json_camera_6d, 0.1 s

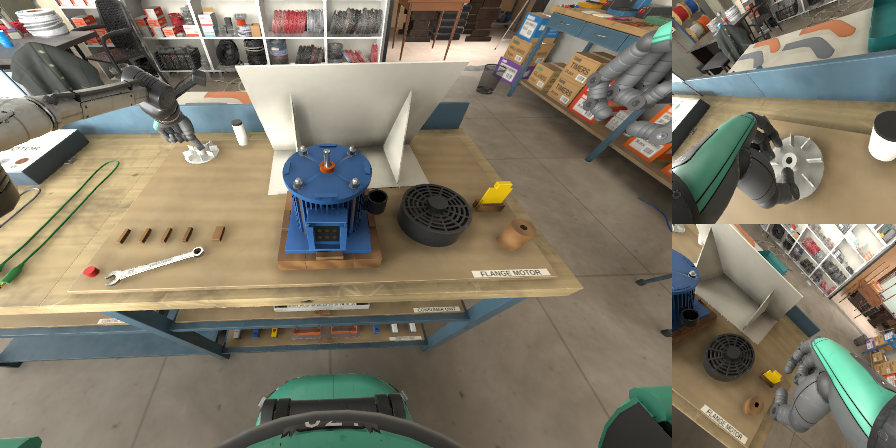R 318 -108 259, -1 62 79, -20 -77 60, 12, tips 17 28 106, 17 66 108, 6 43 74, -10 40 66, -21 39 60. L -404 -229 652, 12 53 84, 71 55 -44, 18, tips 17 -24 107, 17 -70 107, 7 -43 74, -10 -41 66, -21 -39 59. Base. Head -2 43. Camera 409, 0 -62 -78
{"right": {"position": [0.318, -0.108, 0.259], "rotation": [-0.979, 0.157, -0.131, -0.205, -0.770, 0.605], "gripper": 0.012, "thumb": [0.017, 0.028, 0.106], "index": [0.017, 0.066, 0.108], "middle": [0.006, 0.043, 0.074], "ring": [-0.010, 0.040, 0.066], "little": [-0.021, 0.039, 0.060]}, "left": {"position": [-0.404, -0.229, 0.652], "rotation": [0.696, -0.649, 0.307, 0.708, 0.548, -0.445], "gripper": 0.018, "thumb": [0.017, -0.024, 0.107], "index": [0.017, -0.070, 0.107], "middle": [0.007, -0.043, 0.074], "ring": [-0.010, -0.041, 0.066], "little": [-0.021, -0.039, 0.059]}, "base": [0.000, 0.000, 0.000], "head": [-0.034, 0.749]}

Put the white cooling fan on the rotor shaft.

{"right": {"position": [0.318, -0.108, 0.259], "rotation": [-0.979, 0.157, -0.131, -0.205, -0.770, 0.605], "gripper": 0.012, "thumb": [0.017, 0.028, 0.106], "index": [0.018, 0.066, 0.108], "middle": [0.006, 0.043, 0.074], "ring": [-0.010, 0.040, 0.065], "little": [-0.021, 0.039, 0.060]}, "left": {"position": [-0.404, -0.218, 0.668], "rotation": [0.697, -0.648, 0.306, 0.707, 0.550, -0.445], "gripper": 0.018, "thumb": [0.017, -0.024, 0.107], "index": [0.016, -0.070, 0.108], "middle": [0.007, -0.043, 0.074], "ring": [-0.010, -0.041, 0.065], "little": [-0.022, -0.039, 0.059]}, "base": [0.000, 0.000, 0.000], "head": [-0.033, 0.749]}
